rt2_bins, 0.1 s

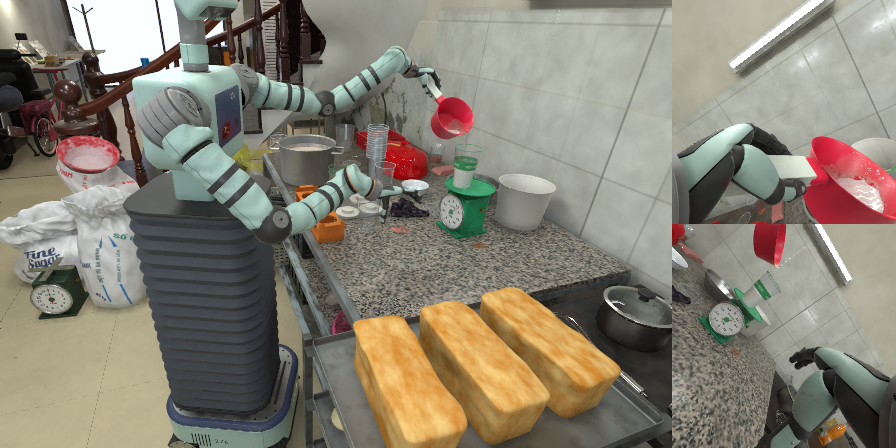R 564 34 226, 45 5 -89, 82 37 44, 81, tips 13 -23 96, 18 101 97, 3 101 98. L 691 502 505, 51 2 -86, -67 -62 -41, 27, tips 13 -18 105, 18 -57 105, 3 -58 105. Base. Camera 431 -1016 731, -5 88 -47, 100 7 3

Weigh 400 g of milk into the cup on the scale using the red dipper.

0 128 128 128 128 128 128 0 128 128 128 128 128 128 128 128 128 135 123 127 130 128 126 218 128 128 128 128 128 128 128 128 128 128 128 128
